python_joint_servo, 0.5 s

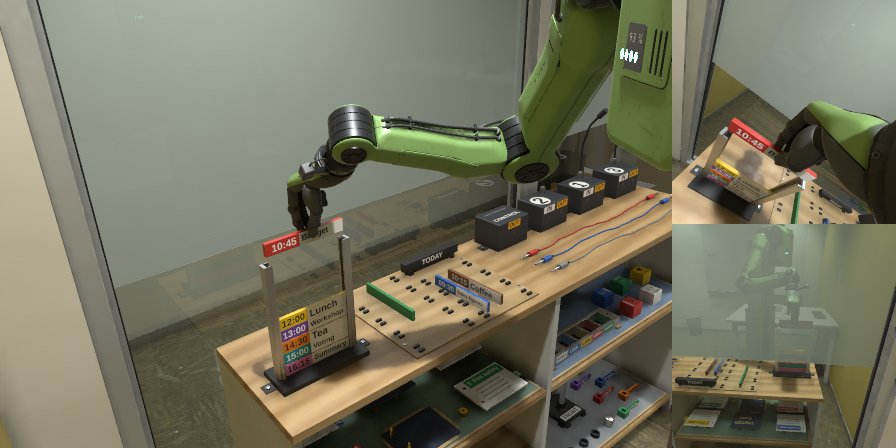R joints -1 37 112 -89 63, 450 -417 287, 4 -8 -100, 57 -81 9, 3, tips 15 38 125, 24 56 125, 6 56 126, -10 38 58. Torso joints 909. Base. Camera 402 494 698, 0 -91 -41, -100 3 -7
arm.servo_j([-0.019, 0.642, 1.956, -1.552, 1.095])
arm.gripper.move(0.003)
arm.move_thumb(0.015, 0.038, 0.125)
arm.move_index(0.024, 0.056, 0.125)
arm.move_middle(0.006, 0.056, 0.126)
arm.move_ring(-0.010, 0.038, 0.058)
torso.move(0.909)
base.move(0.000, 0.000, 0.000)

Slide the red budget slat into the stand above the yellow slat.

arm.servo_j([-0.024, 0.624, 1.904, -1.507, 1.089])
arm.gripper.move(0.000)
arm.move_thumb(0.016, 0.053, 0.119)
arm.move_index(0.022, 0.049, 0.122)
arm.move_middle(0.005, 0.048, 0.122)
arm.move_ring(-0.010, 0.039, 0.057)
